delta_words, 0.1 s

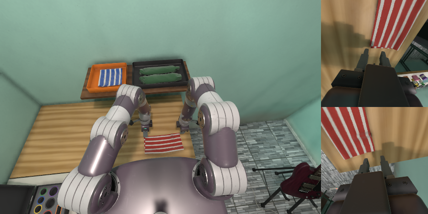R 146 895 412, -1 100 5, -10 -5 99, 35. L -105 900 388, -6 97 -23, 11 -23 -97, 35. Base. Head -6 56. Camera 1731, 0 83 56, 100 0 0

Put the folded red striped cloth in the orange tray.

R right 16 up 24 near 7 tipnear 1 open 7 L right 3 up 21 near 9 tipaway 3 open 7 B500500500 E501500
